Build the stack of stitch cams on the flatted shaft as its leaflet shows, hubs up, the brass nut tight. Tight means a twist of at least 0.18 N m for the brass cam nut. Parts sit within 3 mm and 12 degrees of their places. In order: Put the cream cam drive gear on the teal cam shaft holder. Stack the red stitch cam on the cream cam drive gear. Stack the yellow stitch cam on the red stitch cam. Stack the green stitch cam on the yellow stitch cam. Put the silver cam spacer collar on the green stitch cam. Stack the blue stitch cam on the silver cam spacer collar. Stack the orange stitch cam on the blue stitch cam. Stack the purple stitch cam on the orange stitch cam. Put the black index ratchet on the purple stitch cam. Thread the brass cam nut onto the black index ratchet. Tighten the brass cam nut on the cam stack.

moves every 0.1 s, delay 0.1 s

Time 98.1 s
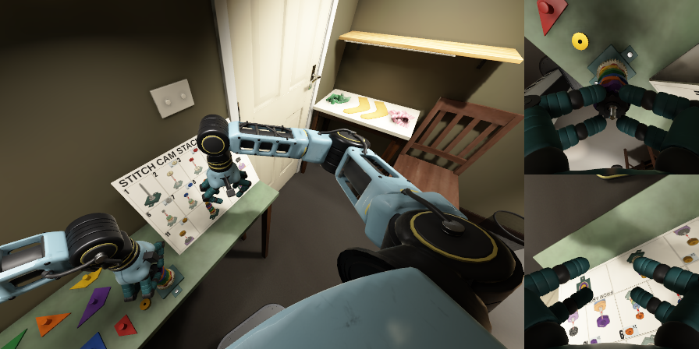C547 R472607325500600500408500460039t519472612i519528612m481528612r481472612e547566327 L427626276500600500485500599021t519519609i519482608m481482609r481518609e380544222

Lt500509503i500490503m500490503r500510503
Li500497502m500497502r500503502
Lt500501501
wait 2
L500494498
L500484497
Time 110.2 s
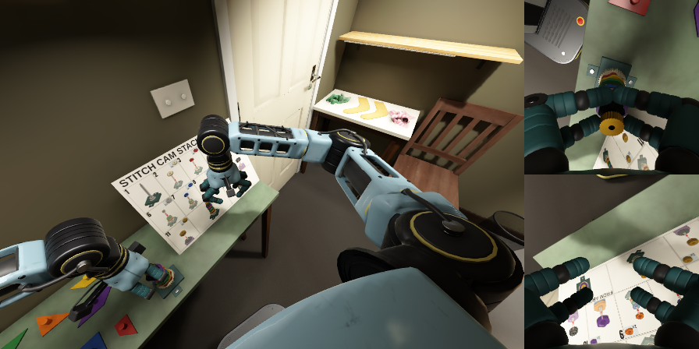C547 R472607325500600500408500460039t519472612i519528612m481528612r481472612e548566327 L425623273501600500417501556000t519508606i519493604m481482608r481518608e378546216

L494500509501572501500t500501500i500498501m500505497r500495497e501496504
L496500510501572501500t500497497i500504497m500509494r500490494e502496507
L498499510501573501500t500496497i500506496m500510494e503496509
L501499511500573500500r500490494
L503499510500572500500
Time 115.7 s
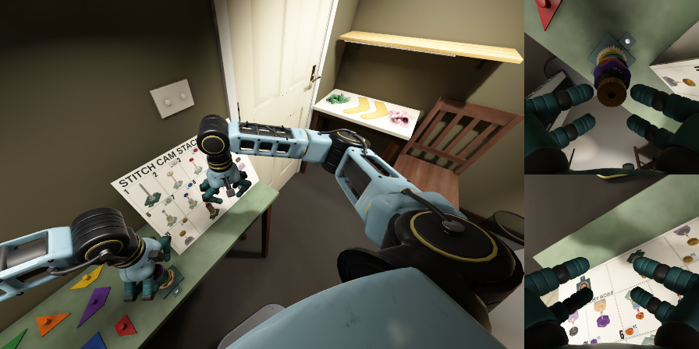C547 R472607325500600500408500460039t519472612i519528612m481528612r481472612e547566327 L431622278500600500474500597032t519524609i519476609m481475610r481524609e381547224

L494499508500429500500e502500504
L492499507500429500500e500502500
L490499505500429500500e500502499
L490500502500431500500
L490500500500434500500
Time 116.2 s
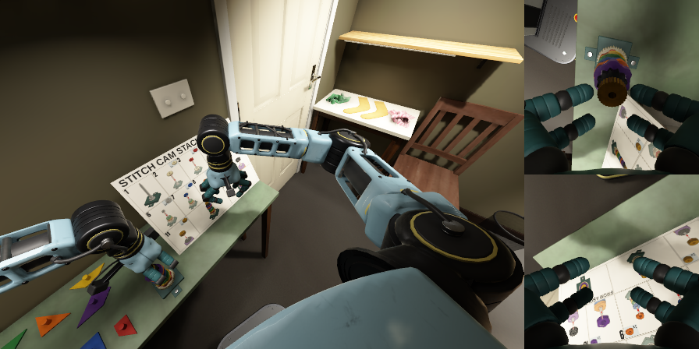C547 R472607325500600500408500460039t519472612i519528612m481528612r481472612e547566327 L428622281500600500404500528032t519524609i519476609m481475610r481524609e381546224

L492500499500443500500
L493500498500453500500
L495499498500468500500
hold
L500499499500493500500
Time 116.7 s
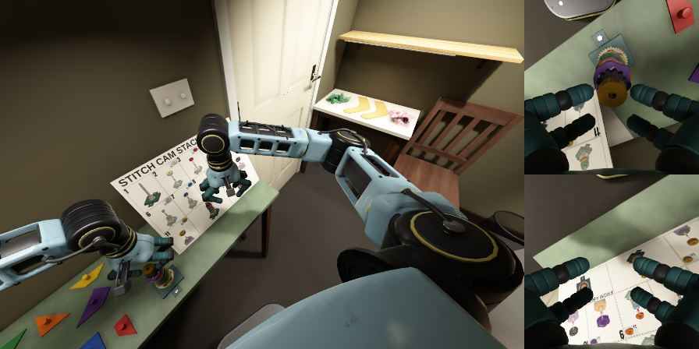C547 R472607325500600500408500460039t519472612i519528612m481528612r481472612e547566327 L425622281500600500409500459032t519524609i519476609m481475610r481524609e380547222

hold
hold
hold
L500500499500501500500t500495500i500505500m500507499r500495500
Lm500510499
L501500499500502500500t500495500i500505500m500506499
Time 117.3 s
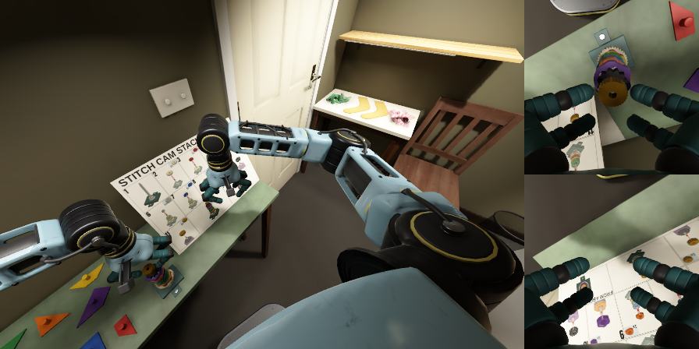C547 R472607325500600500408500460039t519472612i519528612m481528612r481472612e547566327 L425622281500600500410500456028t519522609i519478609m481478609r481522609e380547222

L501500499500503500500t500495500i500505500m500505500r500495500
L502499499500504500500t500500499i500500501m500503500r500495500
L502499500500506500500t500499499i500501499m500501500r500499500
L503500500500513500500t500495496i500507495m500506496r500495496
L504500501500523501500t500490494i500514490m500511491r500490492e502496506
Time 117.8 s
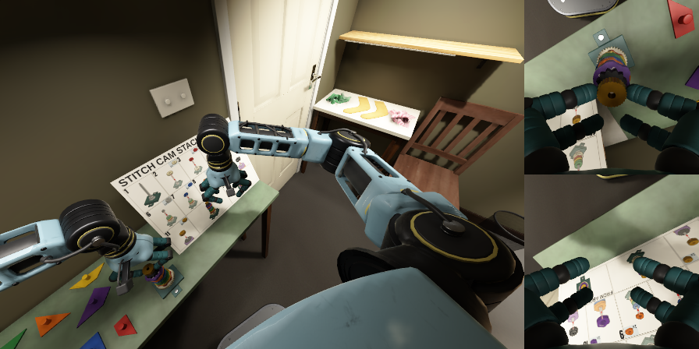C547 R472607325500600500408500460039t519472612i519528612m481528612r481472612e547566327 L425622281500600500408500462023t519520609i519480609m481484609r481517609e380548222

L507499500501538500500t500488492i500517487m500515488r500486489
L509499500501550500500i500516488m500510492r500490492
L511499498500560500500t500489494i500516489m500505498r500494498
L512499496500567500500t500490495i500515491m500501502r500498501
L511499494500570500500t500491496i500514492m500500502r500499502e503497506
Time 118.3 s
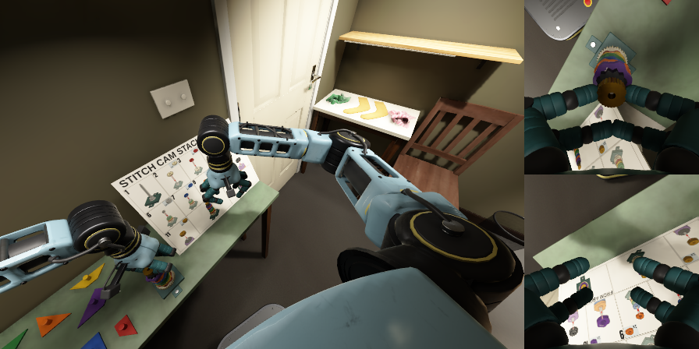C547 R472607325500600500408500460039t519472612i519528612m481528612r481472612e548566327 L428623281500600500403500523019t519517608i519482608m481495601r481507602e381548225

L510499492500572500500t500492496i500512493m500500501r500500501e501496502
L509499490501572500500i500511494m500499501r500501501e500496499
L507499489501572500500t500494497i500510494r500502501e499499497
L504499488500572500500i500509495m500498502r500502501e499497497
L502500487500572501500r500502501
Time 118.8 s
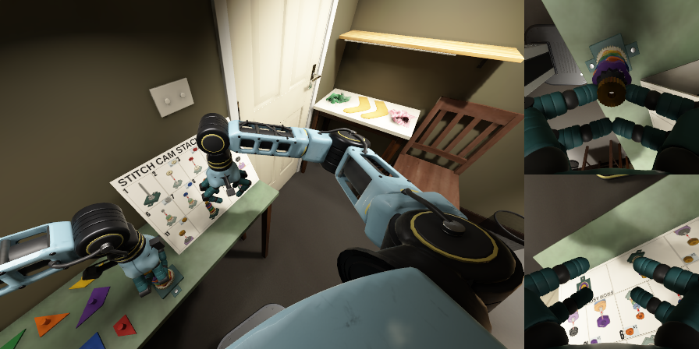C547 R472606325500600500408500460039t519472612i519528612m481528612r481472612e547566327 L432622278500600500469500595020t519518609i519482609m481493604r481509604e381545224

L499500487500572501500t500495497m500498501
L497500488500572500500i500509495
L495500489500572500500
L493500490500572500500e496496488
L491500492500572500500e496495488
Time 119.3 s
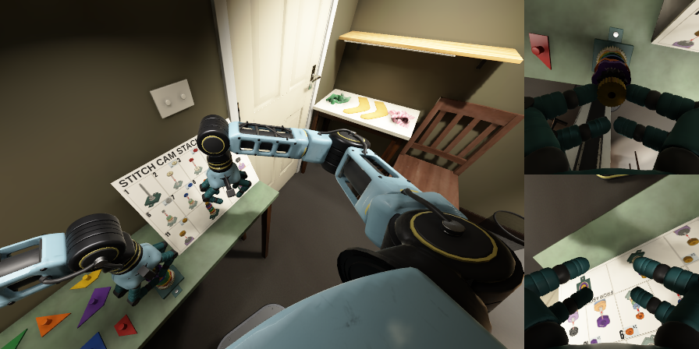C547 R472607325500600500408500460039t519472612i519528612m481528612r481472612e547566327 L431622274500600500566500575020t519518609i519482609m481491605r481510605e380545220

L490500494500572500500e498495491
L489500497500572500500
L489500499500572500500
L489499502500572500500
L490499504500572500500t500494497i500510494m500501499r500499499
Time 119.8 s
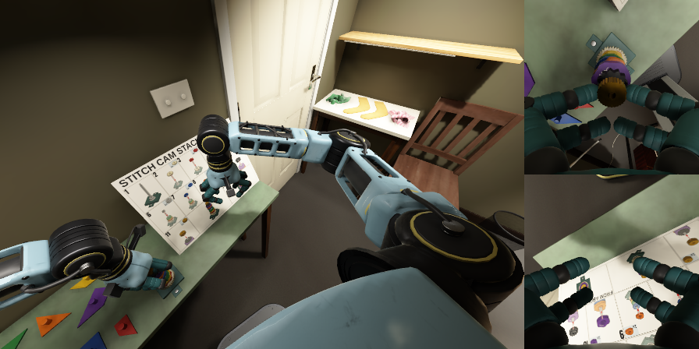C547 R472607325500600500408500460039t519472612i519528612m481528612r481472612e547566327 L426623272500600500598500482020t519518609i519482609m481491605r481510605e379544217

L491500506500573500500e500497500
L493500508500573500500
L495500509501573501500
L497499510500571501500
L499500510500569500500
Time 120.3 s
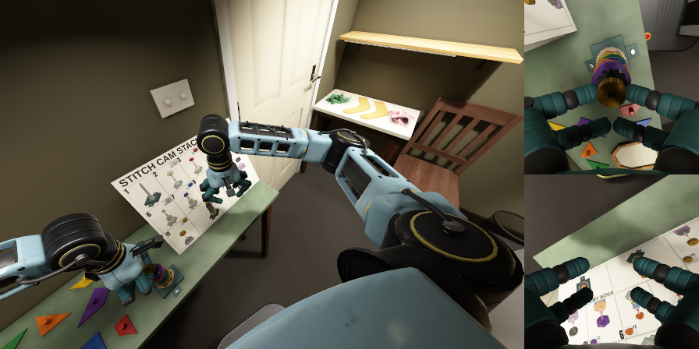C547 R472607325500600500408500460039t519472612i519528612m481528612r481472612e547566327 L423622275500600500534500406020t519518609i519482609m481492604r481509604e379543217

L501500510500564500500e503497510
L502500508500554500500
L503499506501542500500
L502499503500526500500
hold
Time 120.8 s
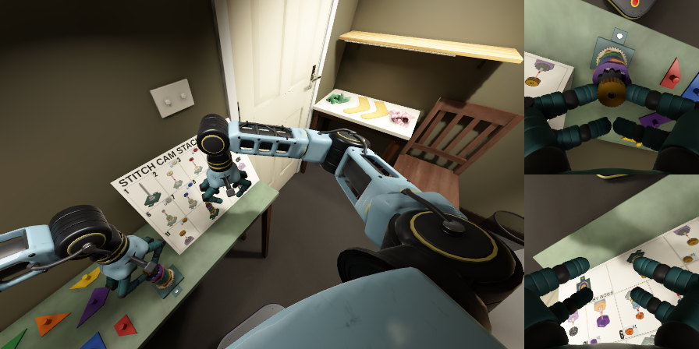C547 R472607325500600500408500460039t519472612i519528612m481528612r481472612e547566327 L423622279500600500457500410020t519518609i519482609m481492604r481509604e380543220

L501500500
hold
hold
L501499499501497500500t500495498i500507496r500500501
L500499498500493500500t500498499i500503498r500500501
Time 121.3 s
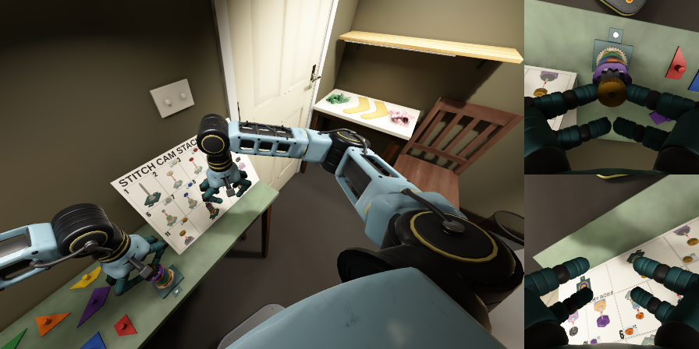C547 R472607325500600500408500460039t519472612i519528612m481528612r481472612e547566327 L423622279500600500451500413020t519518609i519482609m481492604r481509604e380543221

L500499497500484500500t500501500i500499500m500499500r500501500
L499500495500473500500t500503500i500497500m500497500r500503500
L499500493500459501500t500505500i500495500m500494501r500505500
L500500491500447501500t500507500i500493500m500487503r500512502e498500494
L501499489500438500500t500505500i500495500m500487503r500511503e499499494
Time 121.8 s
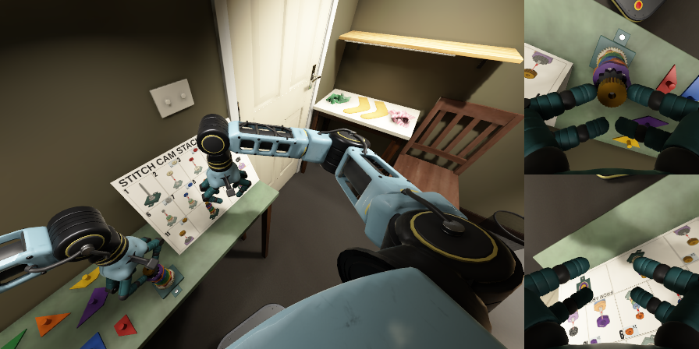C547 R472607325500600500408500460039t519472612i519528612m481528612r481472612e547566327 L422622277500600500491500400030t519523609i519477609m481487605r481514605e379543219

L503499488500432500500t500501500i500498500m500490503r500510503
L505499489500430500500m500494503r500506503
L507500490500429500500
L508500491500428500500m500498501
L510500493500428500500e499501500
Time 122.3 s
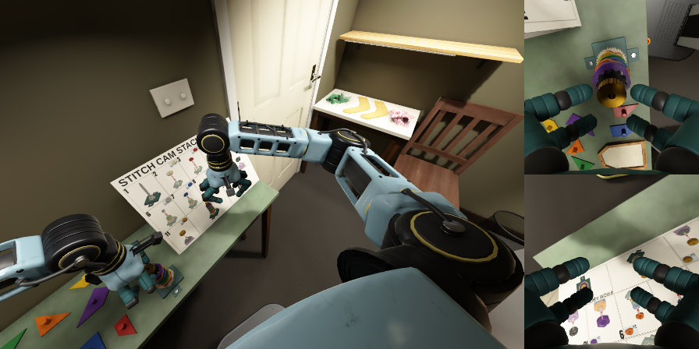C547 R472606325500600500408500460039t519472612i519528612m481528612r481472612e547566327 L424622273500600500579500438033t519524609i519475609m481477609r481524609e379544216

L511500495500428500500e502500506
L512499498500429500500e502499508
L512499500500429500500e503501510
L512499502500429500500e502503509
L511500504500428500500e503502511
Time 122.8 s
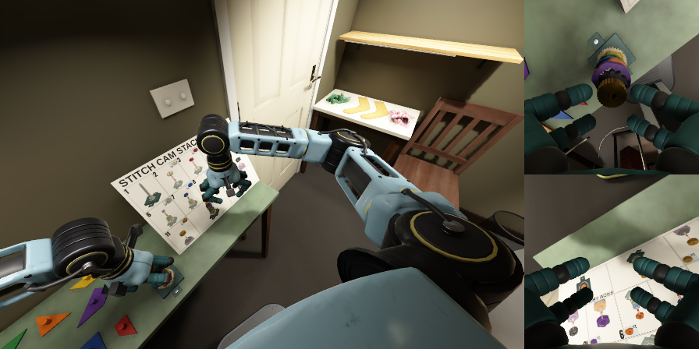C547 R472607325500600500408500460039t519472612i519528612m481528612r481472612e547566327 L429622272500600500594500535033t519524609i519475609m481476609r481524609e379544219

L510500506500428500500
L508500507500428500500
L506500509500428500500
L504499510500428500500
L502499510500428500500e504502510
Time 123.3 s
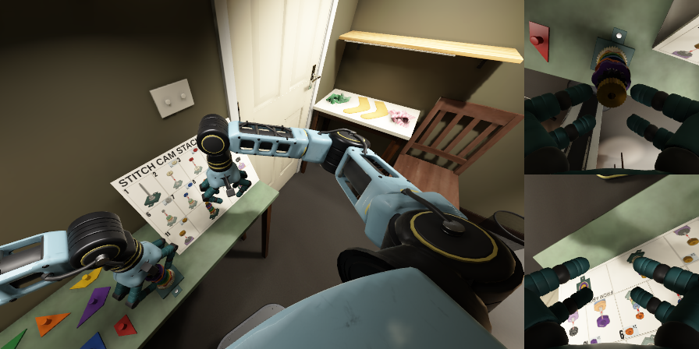C547 R472607325500600500408500460039t519472612i519528612m481528612r481472612e547566327 L432622276500600500518500598033t519524609i519475609m481476609r481524609e381546223

L499499510501429500500e503500507
L497500510501429500500
L495500509500429500500
L493500508500428500500
L491499506500428500500
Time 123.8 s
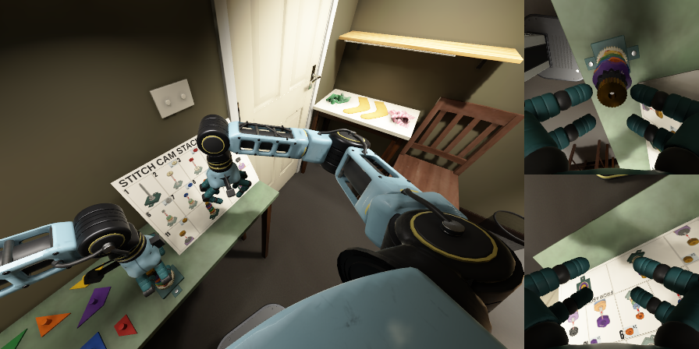C547 R472607325500600500408500460039t519472612i519528612m481528612r481472612e547566327 L430622280500600500425500566033t519524609i519475609m481476609r481524609e381547225

L490499504500429500500e499500497
L490499501500432500500
L491500500500437500500
L492500499500447500500
L494500498500458500500
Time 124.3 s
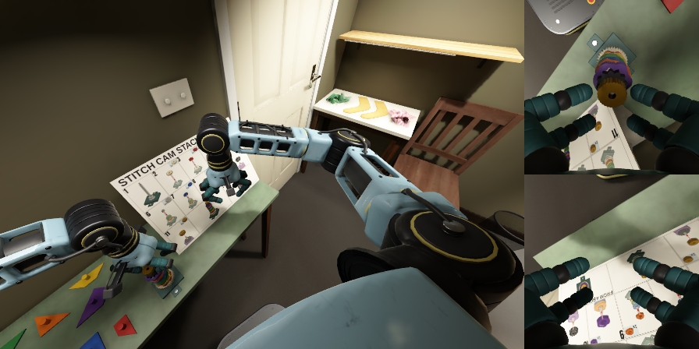C547 R472606325500600500408500460039t519472612i519528612m481528612r481472612e547566327 L426622281500600500402500478033t519524609i519475609m481476609r481524609e380547223

L496500498500474500500
hold
hold
L501499499
hold
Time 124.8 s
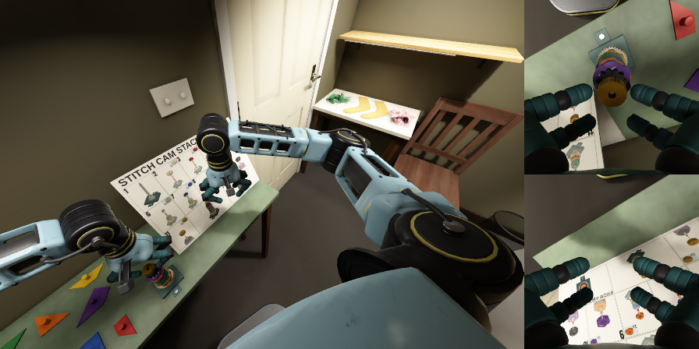C547 R472606325500600500408500460039t519472612i519528612m481528612r481472612e547566327 L425622281500600500410500457033t519524609i519475609m481476609r481524609e380547222

hold
Lt500490500i500510500m500505500r500495500
L501500499500501500500
L501500499500502500500t500495500i500505500m500505500r500495500
L501500499500503500500t500501499m500505500r500495500
L502500500500503500500m500505500r500495500
L502500500500505500500t500496498i500505498m500502499r500497499
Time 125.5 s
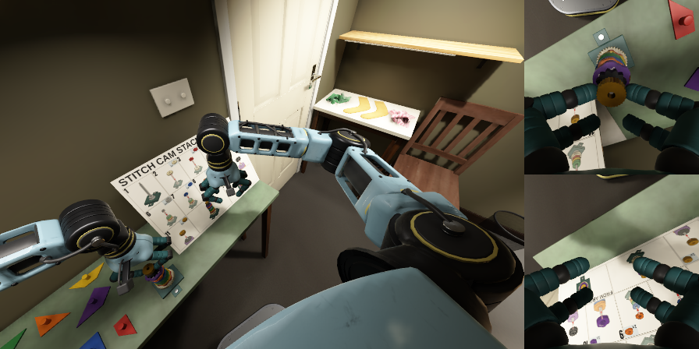C547 R472606325500600500408500460039t519472612i519528612m481528612r481472612e547566327 L425622281500600500409500459023t519519610i519480610m481482609r481518609e380547222

L503499500500513500500t500491495i500511493m500508494r500492494
L504499500500523500500t500487492i500516489m500512490r500488490
L507499500500538501500t500488492i500517488m500512491r500488490e502497506
L509499500500550501500t500488493m500507496r500493495e503496508
L511499499500561500500t500490494i500515490m500501501r500499501e503497508
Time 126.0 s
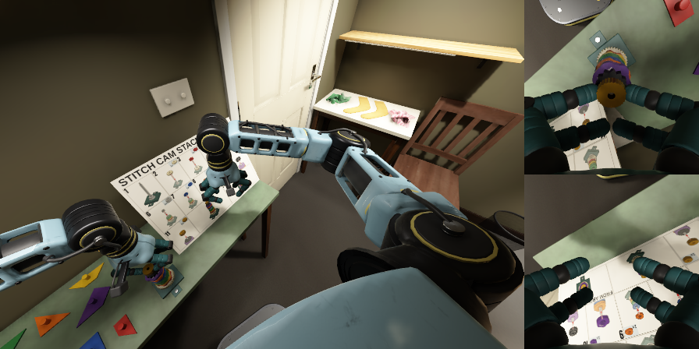C547 R472606325500600500408500460039t519472612i519528612m481528612r481472612e548566327 L427622281500600500401500488019t519517608i519482609m481493601r481506601e381547224

L512499497500567500500t500491495i500513491m500498503r500502503e502497506
L512499494500570500500t500492496i500512493m500497503r500503503e502497505
L511499492501571500500t500493496i500511493e501497502
L509499490500572500500t500493497i500510495m500497502r500503502
L507499489500572500500i500509495
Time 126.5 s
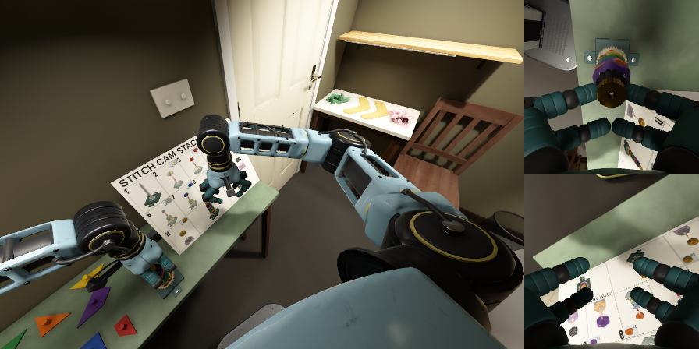C547 R472607325500600500408500460039t519472612i519528612m481528612r481472612e548566327 L431622280500600500433500575019t519518609i519482609m481491604r481509604e381546225

L504499488500572500500t500493497
L502499487500572500500
L500500487500572500500e497496492
L497500488500572500500e496495490
L495500489500572500500t500494496m500499500r500501500e497494491
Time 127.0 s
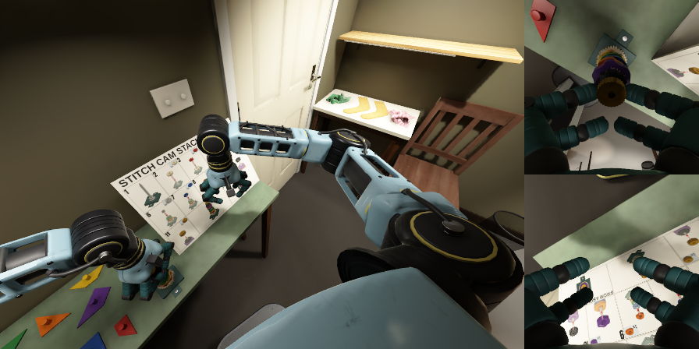C547 R472607325500600500408500460039t519472612i519528612m481528612r481472612e547566327 L432622275500600500530500595020t519517610i519482610m481489605r481510605e380545222

L493499490500572500500i500509495
L491500492500572500500
L490500494500572500500
L489500496500572500500
L489499499500572500500t500493496i500510493m500501499r500499499e497497491
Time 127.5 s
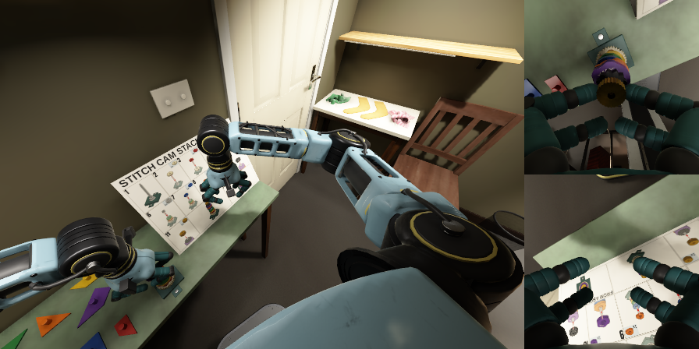C547 R472607325500600500408500460039t519472612i519528612m481528612r481472612e547566327 L428623272500600500597500523020t519517609i519482610m481488605r481511605e379545218

L489499501500572500500e499496495
L490499504500572500500i500511493e499496497
L491500506501572500500r500499500e500497499
L492500508501572500500e501497502
L494499509500572500500
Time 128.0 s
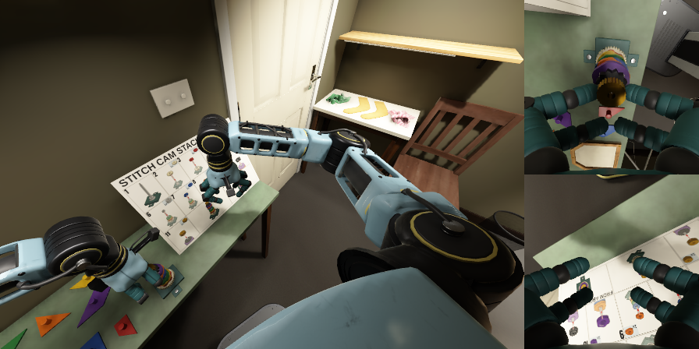C547 R472607325500600500408500460039t519472612i519528612m481528612r481472612e547566327 L424622273500600500570500428019t519517609i519482609m481489605r481510605e379543217

L496499510500572500500
L499499511500569500500
L501500510500564500500
L502499508501554500500
L503499506501542500500e503498508
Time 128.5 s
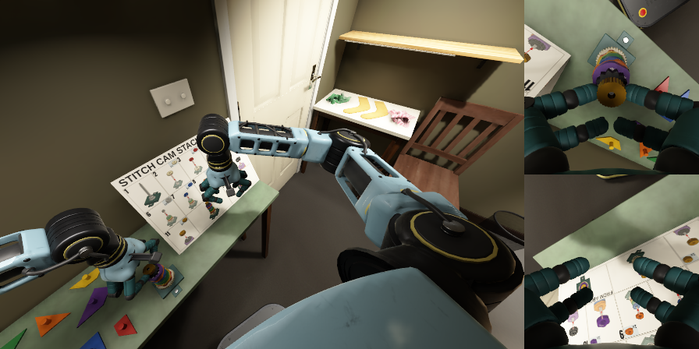C547 R472607325500600500408500460039t519472612i519528612m481528612r481472612e547566327 L423622278500600500479500402019t519517609i519482609m481489605r481510605e380543220

L503499504500526500500
L502499501500513501500
hold
hold
L501499500500500500500
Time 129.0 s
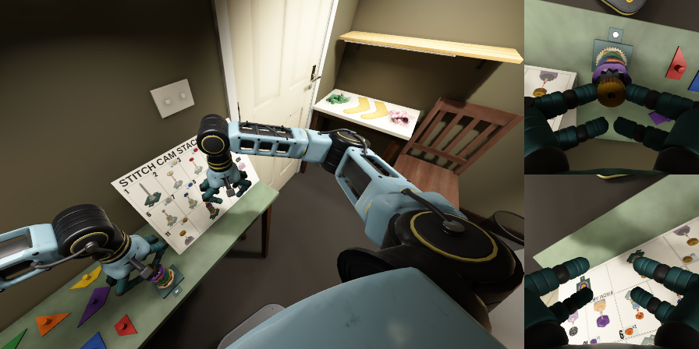C547 R472607325500600500408500460039t519472612i519528612m481528612r481472612e547566327 L423623279500600500450500413019t519517609i519482609m481489605r481510605e380542221

hold
hold
L501500499500497500500t500497498i500505497
L500500498500493500500t500499500i500500499
L500499497500484500500t500502500i500498500m500498500r500502500
L499499495500473500500t500504500i500496500m500496500r500505500
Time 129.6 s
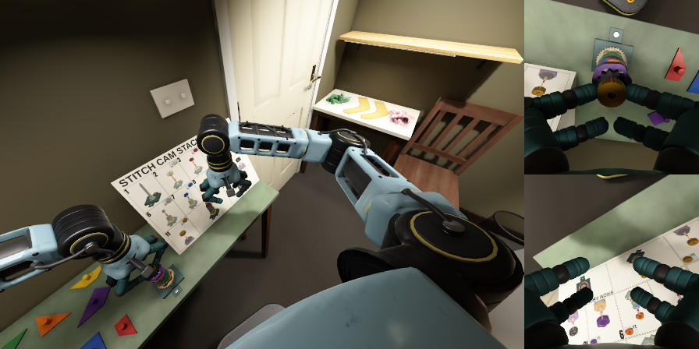C547 R472607325500600500408500460039t519472612i519528612m481528612r481472612e547566327 L423623279500600500457500410022t519519610i519480610m481489604r481510605e380543220

L499500493500459500500t500507500i500493500m500490502r500511502
L500500491500447500500t500507499m500490503r500511503
L501500489500438500500t500503500i500497500m500491504r500509504e498500493
L503499488500432500500m500494503r500506503e498499493
L505499488500429500500e499500495
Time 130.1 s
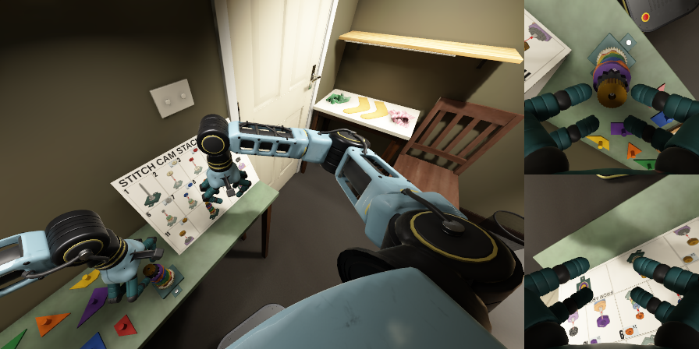C547 R472607325500600500408500460039t519472612i519528612m481528612r481472612e547566327 L423623275500600500529500404034t519525609i519475610m481478608r481522608e379543217

L507499490500428500500m500498501e499501497
L508500492500428500500e500502500
L510500493500429500500i500501499r500501500e501502503
L511500495500429500500e500503503
L512499497500429500500e502503507
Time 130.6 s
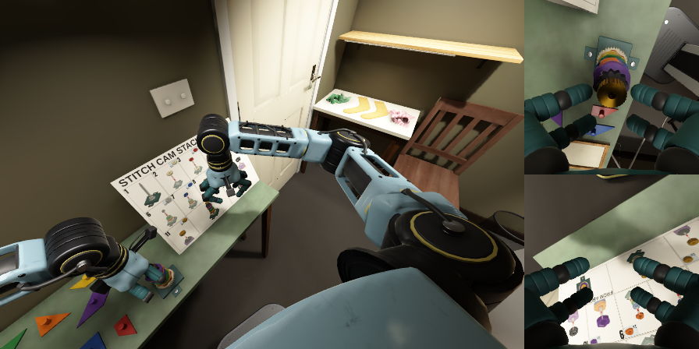C547 R472607325500600500408500460039t519472612i519528612m481528612r481472612e547566327 L426622272500600500597500475033t519525610i519475609m481476609r481524609e379543217

L512499500500428500500e501503507
L512499502500428500500e503501511
L511500504500428500500
L510500506500428500500
L508500507500429500500
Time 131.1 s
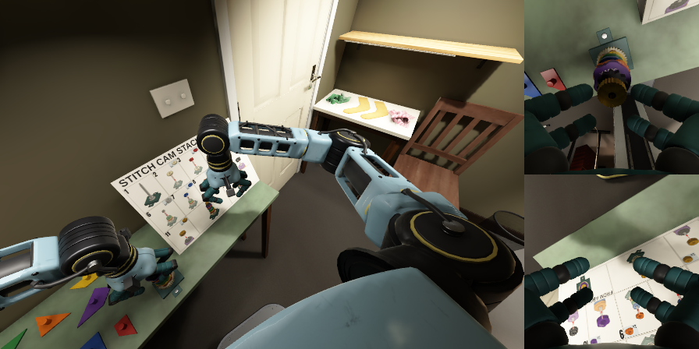C547 R472607325500600500408500460039t519472612i519528612m481528612r481472612e547566327 L430623273500600500571500570033t519525610i519476609m481476609r481524609e380545221

L506499509501429500500
L504499510501429500500e504503510
L502500510500428500500e504501510
L499500511500428500500e503500508
L497500510500428500500
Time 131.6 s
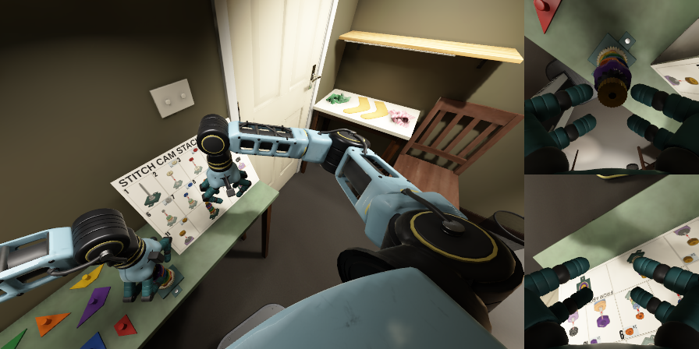C547 R472607325500600500408500460039t519472612i519528612m481528612r481472612e547566327 L432623278500600500477500597033t519525610i519476609m481476609r481524609e381546225

L495499509500428500500
L493499507500428500500
L491499506500429500500
L490500504500429500500e498501496
L490500502500432500500e499499497
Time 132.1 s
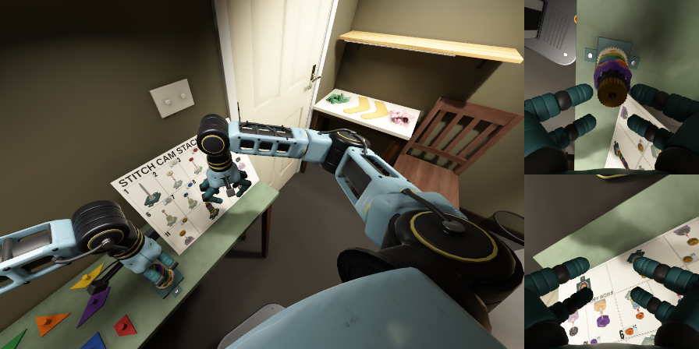C547 R472607325500600500408500460039t519472612i519528612m481528612r481472612e547566327 L429622281500600500405500531033t519525610i519476609m481476609r481524609e381547224

L491500500500437501500
L493499499500447501500
L494499498500459500500
L496499498501474500500
L498500498
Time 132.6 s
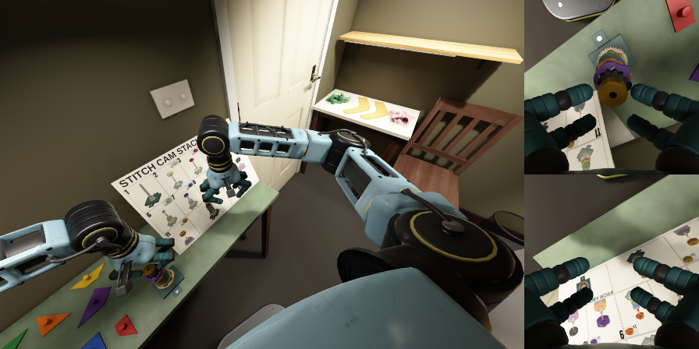C547 R472607325500600500408500460039t519472612i519528612m481528612r481472612e547566327 L425623281500600500408500460033t519525610i519476609m481476609r481524609e380548222

hold
hold
hold
Lt500495499i500505500m500505500r500495500
L501499499499501500500t500490499
L501499499499502500500t500492499i500505500m500505500r500495500
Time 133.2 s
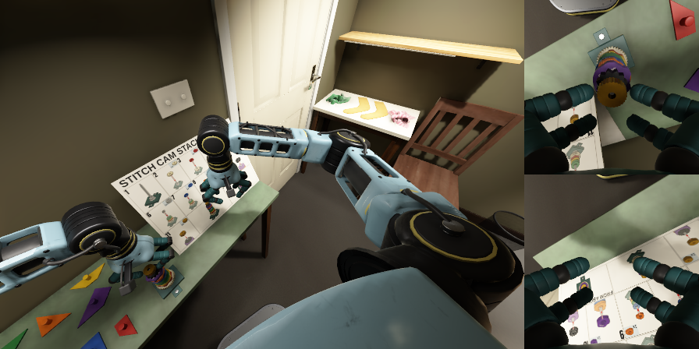C547 R472607325500600500408500460039t519472612i519528612m481528612r481472612e547566327 L425623281500600500410500457026t519521609i519478609m481479609r481521609e380548222

L501499500500503500500t500495500i500505500m500505500r500495500
L502500500500504500500t500502500i500500501m500505500r500495500
L502500500500505500500t500499499i500501499m500501500r500499500
L503500500500513500500t500494496i500507495m500505496r500495496
L505500500500523500500t500489493i500513491m500510492r500490492
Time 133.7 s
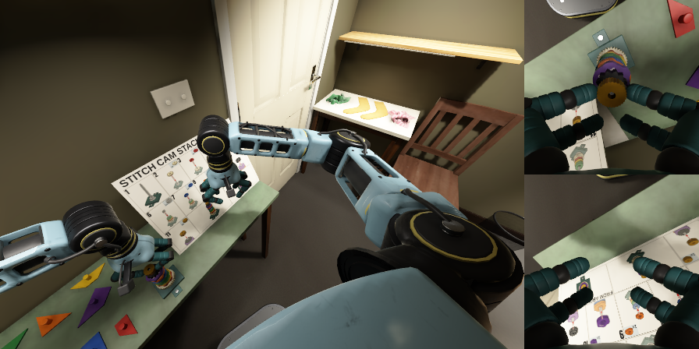C547 R472607325500600500408500460039t519472612i519528612m481528612r481472612e547566327 L425623281500600500407500463022t519519609i519480609m481484608r481516608e380548223

L507499501500538500500t500488491i500516488m500514489r500486489
L510499500500550500500t500489493i500515490m500510493r500490493
L511499499500560500500m500504498r500496498e502496506
L512498497501567500500t500491495i500514492m500500502r500500502e503495506
L512498494501570500500t500491496i500512493m500499503r500501503e502496504
